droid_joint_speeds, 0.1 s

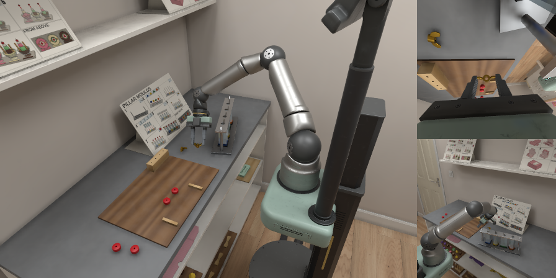R joints 56 50 54 100 -8 62 -103, 507 -45 922, -16 56 -82, -98 -18 7, 41. Torso joints 509. Camera -29 874 1671, 38 -73 -57, -90 -43 -5

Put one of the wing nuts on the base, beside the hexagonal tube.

[-0.12, -0.53, -0.14, -0.13, -0.16, 0.30, 0.36, 0.99, 0.001]
